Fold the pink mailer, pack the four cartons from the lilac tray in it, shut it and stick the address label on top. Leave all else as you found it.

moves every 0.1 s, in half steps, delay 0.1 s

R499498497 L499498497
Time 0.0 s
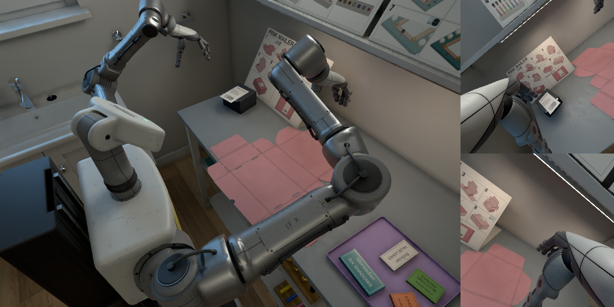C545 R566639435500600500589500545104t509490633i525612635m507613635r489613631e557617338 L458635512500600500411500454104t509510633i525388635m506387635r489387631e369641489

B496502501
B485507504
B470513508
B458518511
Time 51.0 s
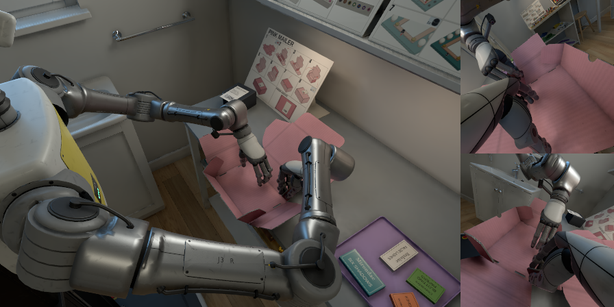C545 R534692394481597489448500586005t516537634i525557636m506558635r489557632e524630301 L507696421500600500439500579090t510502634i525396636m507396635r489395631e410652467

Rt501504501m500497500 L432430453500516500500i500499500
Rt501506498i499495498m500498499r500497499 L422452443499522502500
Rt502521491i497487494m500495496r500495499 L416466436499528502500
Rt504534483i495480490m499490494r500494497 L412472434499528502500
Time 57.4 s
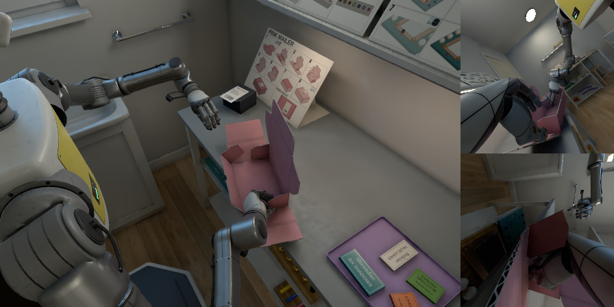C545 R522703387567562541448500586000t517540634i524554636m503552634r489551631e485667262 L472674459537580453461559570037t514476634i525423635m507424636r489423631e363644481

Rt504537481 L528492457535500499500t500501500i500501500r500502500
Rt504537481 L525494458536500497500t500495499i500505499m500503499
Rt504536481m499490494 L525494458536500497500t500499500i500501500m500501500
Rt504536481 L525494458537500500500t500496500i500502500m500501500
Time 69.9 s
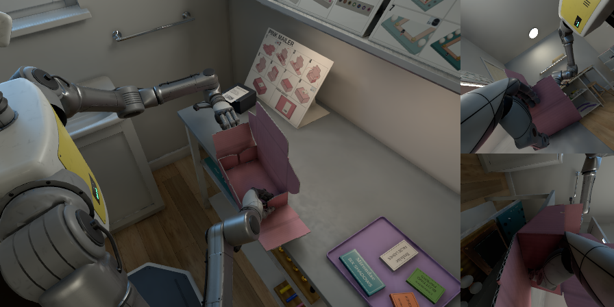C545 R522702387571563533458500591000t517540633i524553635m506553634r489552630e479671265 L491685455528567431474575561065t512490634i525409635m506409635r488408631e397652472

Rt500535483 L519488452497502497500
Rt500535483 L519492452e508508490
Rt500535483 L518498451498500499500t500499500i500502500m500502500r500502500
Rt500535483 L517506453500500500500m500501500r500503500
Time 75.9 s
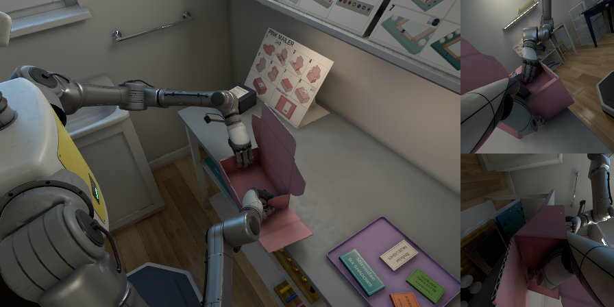C545 R522702387571562533458499591000t517540633i526554635m508552633r489550631e478672265 L498701436509597478464524590004t517457632i524438634m507437633r489436631e402648474

Rt499535483m498488492 L497500501472500489500t497470484i498518492m499508496r500505498
Rt499535483m497486491 L499498502476500490500t497470485
Rt499535483m499490494 L500498500485500494500t496471486m499509496
Rt499535483m500492495 L500498500494500498500t496470486
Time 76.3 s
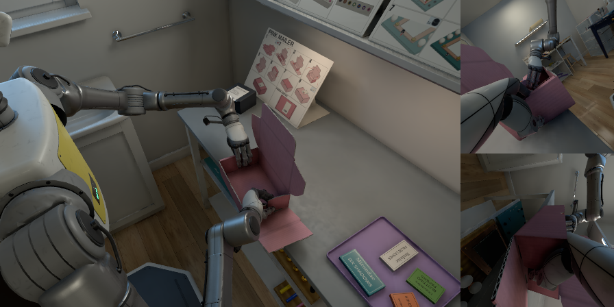C545 R522702387571562533458499591000t517540633i527554635m506552633r489550631e478672265 L498701436514592465466538586004t517458632i525438634m506437634r489436631e401651472

Rt499535483m499490494 L499498497506500502500t496470485
Rt500535483m498488493 L499498497515500506500t496470486
Rt500535483m500491495 L500498496520500508500t496470485
Rt500535483m499490494 L501500496520500508500t496471485m500509495
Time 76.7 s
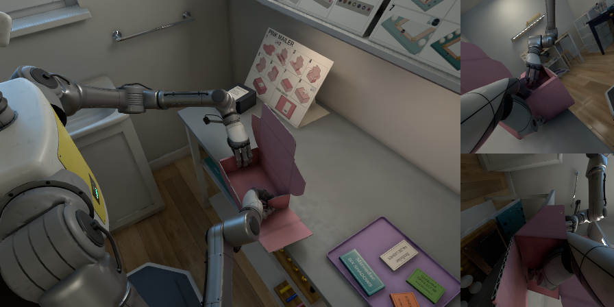C545 R522702387571562533458499591000t517540633i527554635m506552634r489550631e478672265 L498701436510596475464527589004t518457632i525437635m506436634r489436631e402648474

Rt500535483i493481491 L501500498513500505500t495471485
Rt500535483m500492495 Lt495471486
Rt500535483m501493496 Lt495471486
Rt500535483 Lt495471486
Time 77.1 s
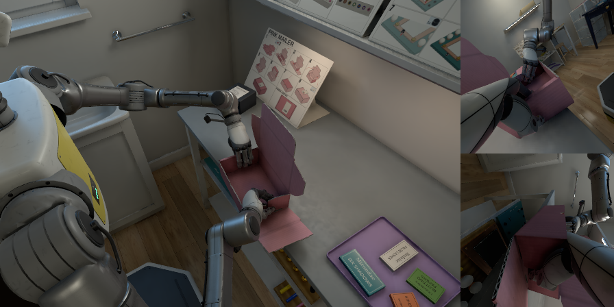C545 R522702387571563533458499591000t517540633i526554636m505552634r489550631e479672265 L498702436507598481464521591004t518457632i525437635m507437633r489436631e403647474

Rt500535483m500492495 Lt495471486
Rt500535483 Lt495471486
Rt500535483 Lt494471486
Rt500535483i494480490m502494497 Lt494471486
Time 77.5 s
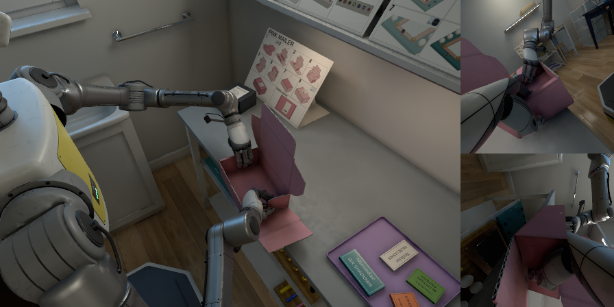C545 R522703387571563533458500591000t517540633i526554636m504552633r489550631e479672265 L498701436507598480464521591004t518457632i525437635m507437633r489436631e403647474

Rt500535483 Lt493475488i497515494m499508496
Rt500535483i494479490 L499504497506500500500t492483493i498511496m499506497r500504498
Rt500534483i495478489m499490494 L500506496512500503500t493488495i498508497m500504498r500503499
Rt500534483m499489493 L502508494513500505500t494491497i499505499m500503499r500502499
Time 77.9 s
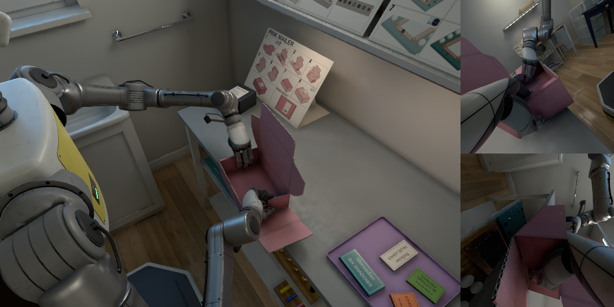C545 R522703387571563532458500591000t517540633i524554636m506552634r489550631e479671265 L498702436507599484464517592004t517457632i525437635m506436633r489436631e403647474

Rt500535484m500491495 L502510494515500506500t495493498i499504499m500502499
Rt500535483m503496498 L502512494515500506500t495494499i500503500m500501500r500501499
R501508498501500496500t500535483m502495497 L500512494513498505500t496495499e514492502
Rt500535483m500491495 Lt496496498i500502499m500500501r499500500
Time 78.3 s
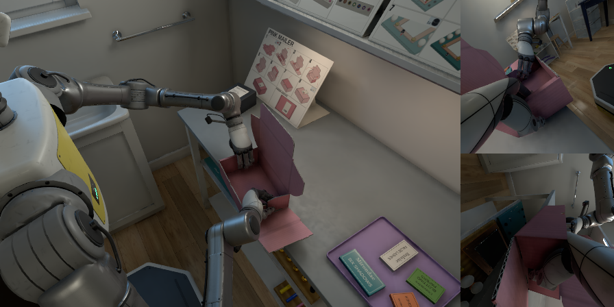C545 R522703387571563532458500591000t517540634i525554636m506552634r489550631e479672265 L499703436503600494463506593006t517459633i525437635m507436633r489436630e406645475

Rt500535483m499490494 L500502496502500501500t497497499i500501499r500499500
Rt500535483 L499502497t499499500m500500499r500500501
Rt500535483 Li500499500m500500499r501500500
Rt500535483m502494497 Lt500500499m500499500r500499500
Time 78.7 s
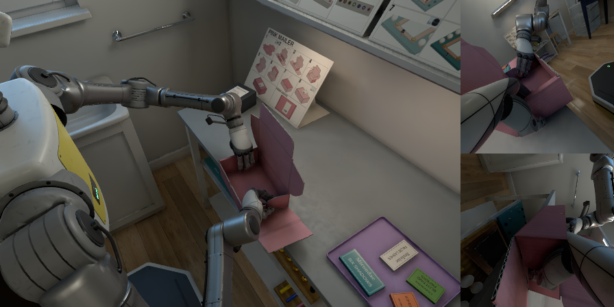C545 R522703387571563532458500591000t517540634i524554636m503552633r489550631e479672265 L499704436502600495463505593008t517460634i525437635m507436633r489436631e406645475

Rt500535483m502496498 Lt500500499i500498500m500498500
Rt500535483m502494497 Lt500501499r500498500
R503510499t499535483m500491495 Lt500503500i500496500m500496500r500496500
Rt499535483 Lt499508501i500494501m500494501r500494500
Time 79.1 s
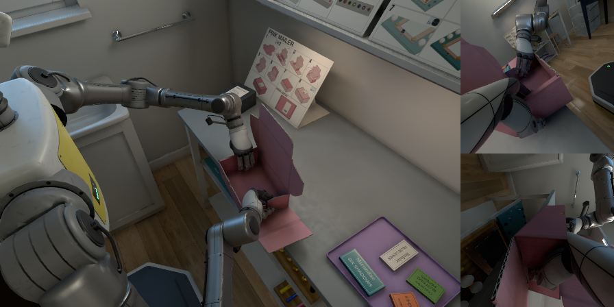C545 R522703387571563533458500591000t517540634i525554636m507552634r489550631e479672265 L499704436502600495463505593012t517462633i525434635m507434633r489434630e406645475

Rt500535483m498490494 Lt499508501i500494501r500495501
Rt500535483m497488493 Lm500497501
Rt500535483m497488492 L498492499m500499501r500498501
Rt500535483i495479489 L499460497504500501500
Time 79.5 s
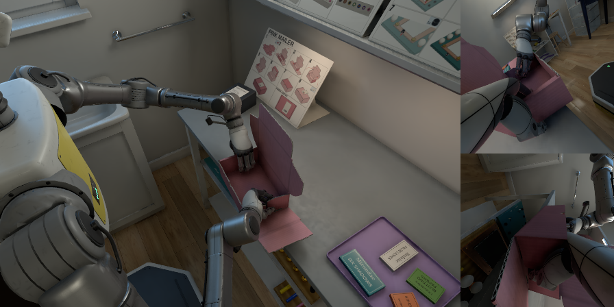C545 R522703387571563533458500591000t517540634i524553635m507552634r489550631e479672265 L499703436502600495463506593025t515469634i525429636m507429635r489429631e406644475

Rt500535483m498490494 L501430498506500502500
Rt500535483m500493496 L501414498506500502500
Rt500535483m499491495 L500420494505500504500t500501500
Rt500535483m497488492 L509440473
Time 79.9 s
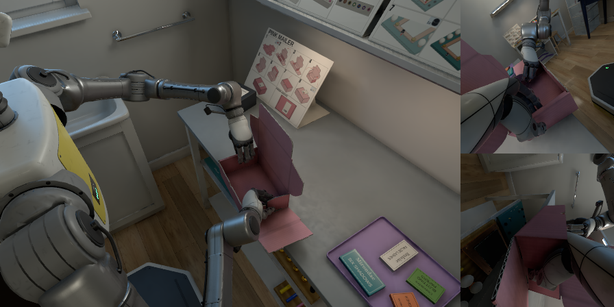C545 R522703387571563533458500591000t517540634i524554635m507552634r489550631e479672265 L499688435501600499463501593025t515470634i525429636m507429635r489428631e407637479

Rt500535483m499490494 L515466458502500501500
Rt500535483m500493496 L511486468
Rt500535483m501494497
Rt500535483m502495498
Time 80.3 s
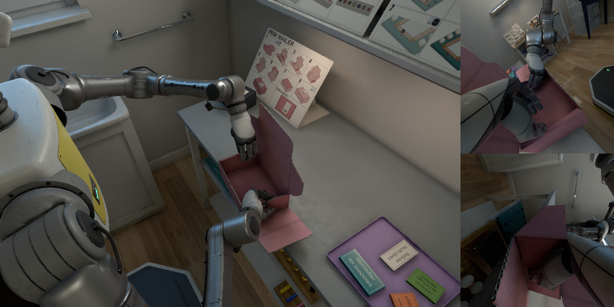C545 R522703387571563533458500591000t517540634i524554635m505552634r489550631e479672265 L501683430500600500463500593026t515470634i525429636m507429635r489428631e411636478

Rt500535483m500493496
Rt500535483m500491495
Rt500535483
Rt500535483
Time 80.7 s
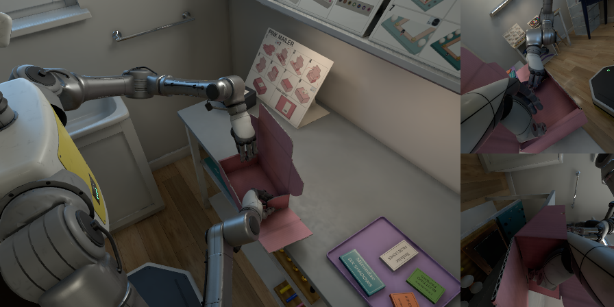C545 R522703387571563533458500591000t517540634i524554635m508552634r489550631e479672265 L501683430500600500463500593026t515470634i525429636m507429635r489428631e411636478

Rt500535483m497488492
Rt500535483m497487492
Rt500535483m497488492
Rt500535483m499491495 L500498500
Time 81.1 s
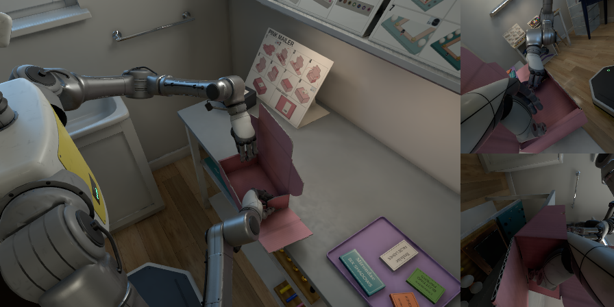C545 R522703387571563533458500591000t517540634i524554635m506552633r489550631e479672265 L501683430500600500463500593026t515470634i525429636m507429635r489428631e411636478

Rt500535483m500493496
Rt500535483 L497502497
Rt500535483m502495498 L494510493
Rt500535483m500492496 L494516493
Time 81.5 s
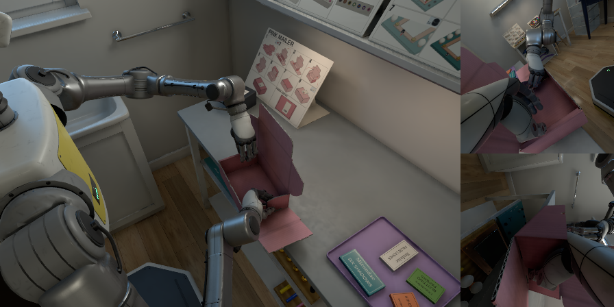C545 R522703387571563533458500591000t517540634i524554635m506552634r489550631e479672265 L500684429500600500463500593026t515470634i525429636m507429635r489428631e410637478

Rt500535483m499491495 L497520497
Rt500535483m499490494 L498522499
Rt500535483m500492495 L498530499t500500501
Rt500535483m502496498 L498532499
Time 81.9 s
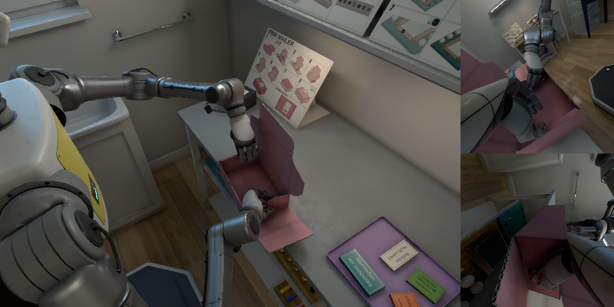C545 R522703387571563532458500591000t517540634i524554635m503552634r489550631e479671265 L500686429501600501463499593025t515469633i525429636m507429635r489428631e410637477

Rt500535483
Rt500535483m501494496 Lt499502502
Rt499535483m500492495 Lt499503502
Rt499535483
Rt499535483 Lt499504502
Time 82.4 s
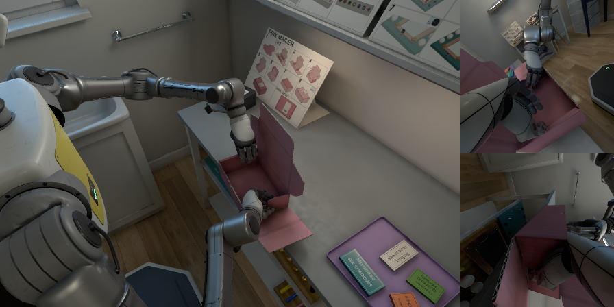C545 R522703387571563532458500591000t517540634i525554636m505552634r489550631e479671265 L500685429500600502462498593024t515468634i525429636m507429635r489428631e411637477

Rt499533485i495480490
R503506499t499517494i498490496m500496498r500498499 Lt499505502
R503500499t500499500i499500500m501500500r500501500
Ri500501500m500501500 L496532499
R502500501 Lt499506502
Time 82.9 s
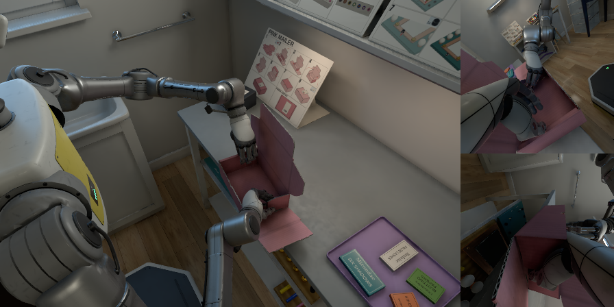C545 R522702387571563532458500591000t516538634i524555636m506553634r489552631e479671265 L500685429500600502462498593024t515469634i525429636m507429635r489428631e411637477

Rt500500499i500501500m500501500r500501500
Rt500500499i499501500m500502500r500502500
R483486493t499496499i500508500m500506500r500506500 L493514506494502500500t499506501
R456464480t499495500i500511500m500509500r500509500 L491488516494506500500
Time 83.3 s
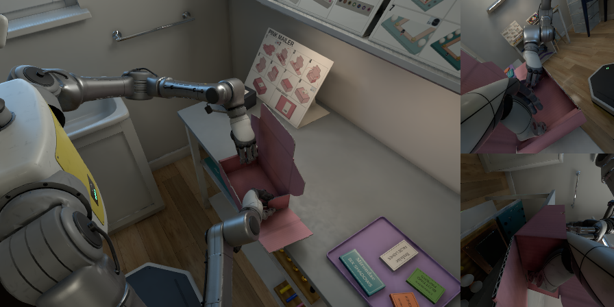C545 R521702386571562532458500591004t516536633i524557636m505556634r489554631e479672264 L500685429500600502463498593024t515469635i525429636m507429635r489428631e411637478

R448444473500500506500i500507500r500509500 L488490523496508500500t499507501
R460434471498500516500t499496501i500506500m501508501r500510500 L484512528496510499500t500502500
R484436476495498528500t499494501i500506500m501509501r500510500 L487540521t501497499
R505446483494498536500t499491501i500510500m501511501r500511500 L494558509t501494499i500501500
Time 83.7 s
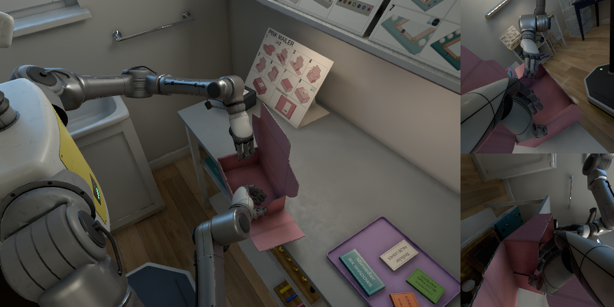C545 R513690381564570532458497591021t515530634i525567636m506567635r489566631e483666258 L498688435500600500468500595029t515474635i525429636m507429635r489428631e409637479

R520450489492498540500t498490500i500511499m500512500r500512500 L500548500500502500500t501492499i500505499m500503500r500504500
R522452487492500540500t498489500i500511500m500512500r499513500 L498522499i500506500m500504501r500505500
R520450487492500540500t498489500i500511500m500511500r499513500 Lt500500499i500505500m500504500r500505500
R520450487492498540500t498489500i500511500m500511500r500512500 L496498499t500502500i500504500m500505500r500505500
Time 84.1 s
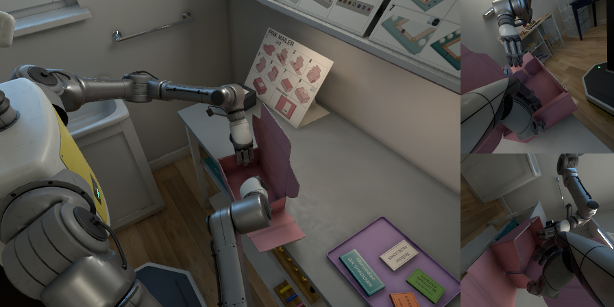C545 R516681378542587528460490591048t513517634i525581636m506582635r489582631e499650256 L498694435500600500469500595018t516467634i525434636m507432636r489432631e408640477

R520452487492498540500t499491500i500510500m500509500r500510500 Li500506500m500506500r500505500
R522452487492498542500t499495500m500506500e554420500 Lm500505500r500505500
R522454487492500542500t500499500e544428503 Li500505500m500505500r500505500
R523452486494500541500t500501500e538434507 Li499506500m500506500r500505500
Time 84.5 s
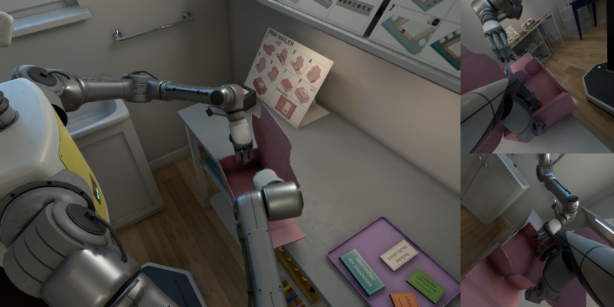C545 R520672375515596523462484591066t512509634i525591636m506591635r489592631e510634255 L498694435500600500469500595015t515470634i525440636m507438635r489438631e408640477

R528462468500498539500 Li500506500r500505500
R535478445507498535500 Lt500498500i500503500r500505500
R541500419517500528500 Lt501487497i499506497m500502498r500506500
R544518401525502519500 Lt503474492i497512494m499505497
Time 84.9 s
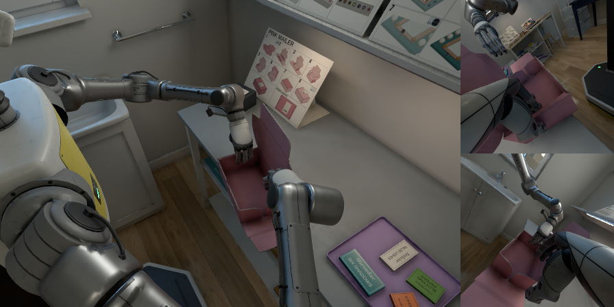C545 R526668365491596528467471590065t512510634i525591636m506591635r489592631e510625248 L498694435500600500469500595008t515468634i525445636m507443635r489444632e408640477

R543530392527504513500 Lt504462483i495519489m499509494r500506497
R543534392528504511500 Lt504463483i495520489m499509495r500508496
R540544402530502512500 Lt504463483i494522489m500510495r500509496
R535558417532502513500 Lt504463483r500508496
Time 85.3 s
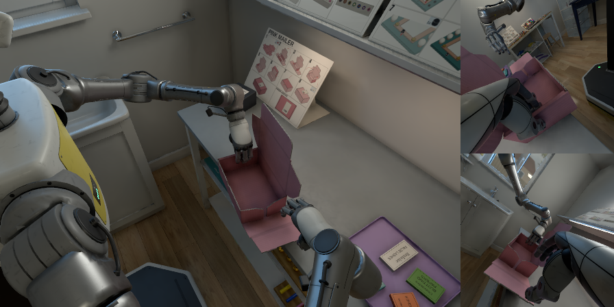C545 R534674344484587548472450582065t512510634i525591636m506591635r489592631e497631235 L498694435500600500469500595004t516464633i525445635m506444634r489445632e408640477

R523580449532502511500 Lt504463483
R506602485532502511500 Lt504463482
R496586505524500510500 Lt504462482
R494544509 Lt504462482
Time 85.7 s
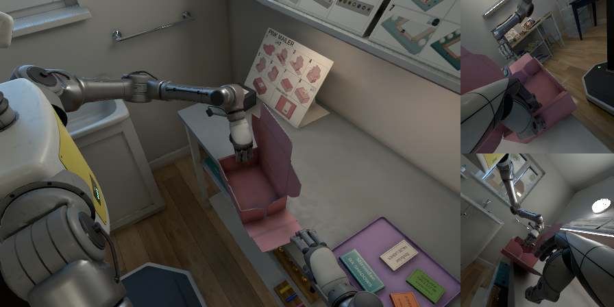C545 R537692339478572566477431569065t512510634i525591636m506591635r489592631e488650242 L498695435500600500469500595004t516465634i526445635m508445634r489446631e408640477

Lt504462482
Lt504462482
Lt504462482
Lt504462482
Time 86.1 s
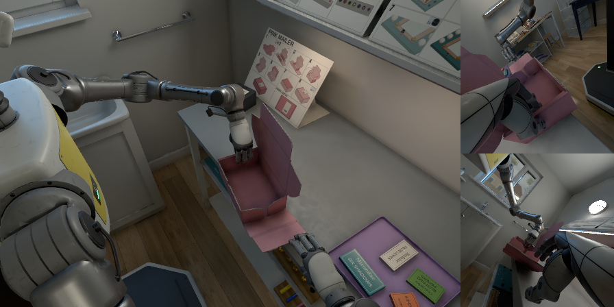C545 R537693339478572566477430568065t512510634i525591636m506591635r489592631e488651243 L498695435500600500469500595004t516465634i526445635m508445634r489446631e408640477

Lt504462482
L497498501t504462482
Lt504462482
Lt504462482
Lt504462482
Lt504463482
Rt500501500i500498500m500498500r500498500 Lt504463482
R495496496493500497500t501504500i500495500m500494500r500494500e508484490 Lt503463482
R492494493485500494500t501507500i500492500m500491500r500491500 Lt503463482
